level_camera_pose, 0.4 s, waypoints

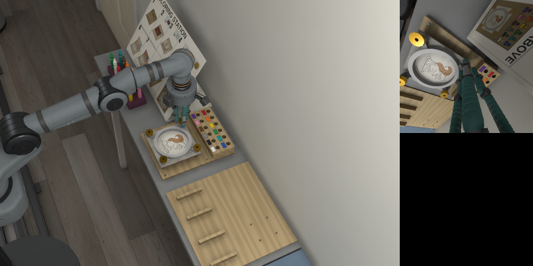R -9 1376 1064, 2 100 3, -26 -2 97, 24. Base. Camera 2295, 3 81 59, 100 -4 0
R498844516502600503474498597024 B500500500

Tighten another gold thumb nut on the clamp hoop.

R498844516502600504445498584035 B500499500
